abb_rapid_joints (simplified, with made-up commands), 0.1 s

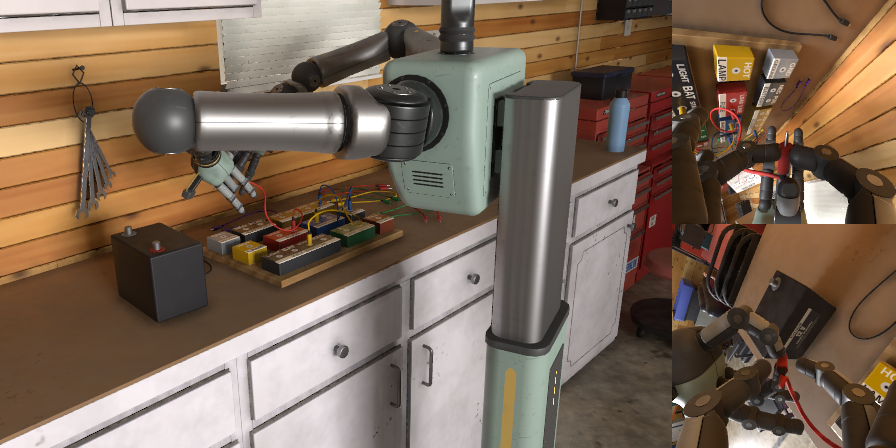R joints 107 38 -114 106 -21 10 -120, 591 33 258, 23 75 -62, 38 -66 -65, 23, tips 0 -21 145, 23 103 129, 0 19 147, -23 102 130. L joints 99 52 -105 114 -30 0 -33, 594 54 235, 38 -67 -64, 89 9 44, 5, tips 0 13 128, 23 -78 145, 0 -9 130, -23 -78 145. Torso joints 834. Base. Camera -381 1207 658, 47 -82 -33, -87 -50 -2
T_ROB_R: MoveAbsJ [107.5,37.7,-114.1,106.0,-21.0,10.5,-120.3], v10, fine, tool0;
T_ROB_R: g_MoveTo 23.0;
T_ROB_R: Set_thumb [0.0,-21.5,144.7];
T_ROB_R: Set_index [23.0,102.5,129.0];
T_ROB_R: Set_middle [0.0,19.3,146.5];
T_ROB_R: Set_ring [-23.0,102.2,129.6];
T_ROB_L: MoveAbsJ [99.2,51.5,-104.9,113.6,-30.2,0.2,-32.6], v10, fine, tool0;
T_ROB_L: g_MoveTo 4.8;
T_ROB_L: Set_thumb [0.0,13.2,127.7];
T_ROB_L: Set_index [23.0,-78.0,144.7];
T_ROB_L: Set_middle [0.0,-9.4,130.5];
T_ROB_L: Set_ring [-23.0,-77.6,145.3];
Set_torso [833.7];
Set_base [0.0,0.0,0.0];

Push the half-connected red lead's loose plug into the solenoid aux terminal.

T_ROB_R: MoveAbsJ [107.1,37.8,-114.2,106.6,-20.8,9.8,-120.5], v50, fine, tool0;
T_ROB_R: g_MoveTo 11.0;
T_ROB_R: Set_thumb [0.0,-14.5,142.7];
T_ROB_R: Set_index [23.0,99.5,132.0];
T_ROB_R: Set_middle [0.0,9.3,143.5];
T_ROB_R: Set_ring [-23.0,100.2,130.6];
T_ROB_L: g_MoveTo 0.0;
T_ROB_L: Set_thumb [0.0,4.5,122.1];
T_ROB_L: Set_index [23.0,-78.1,144.6];
T_ROB_L: Set_middle [0.0,3.8,123.1];
